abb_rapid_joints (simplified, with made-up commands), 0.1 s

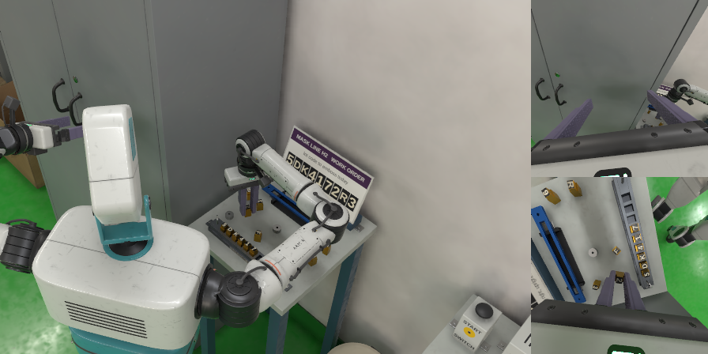R joints 86 32 -82 89 -94 96 -157, 503 -147 88, 0 0 -100, -56 83 0, 19. L joints 31 72 30 142 93 -82 -126, 392 257 404, 85 -38 -37, -26 -90 34, 128. Torso joints 360. Base. Camera -614 -406 1405, 68 13 -72, 24 -97 5
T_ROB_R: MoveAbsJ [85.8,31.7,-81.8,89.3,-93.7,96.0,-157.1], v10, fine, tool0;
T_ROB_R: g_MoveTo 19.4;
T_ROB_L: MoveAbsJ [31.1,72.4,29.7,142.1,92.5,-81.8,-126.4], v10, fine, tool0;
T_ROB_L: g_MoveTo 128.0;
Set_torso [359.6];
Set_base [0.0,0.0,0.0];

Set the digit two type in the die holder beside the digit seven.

T_ROB_R: MoveAbsJ [85.3,34.3,-81.2,93.4,-93.6,96.4,-137.1], v200, fine, tool0;
T_ROB_R: g_MoveTo 0.3;
Set_base [-0.2,0.0,0.0];
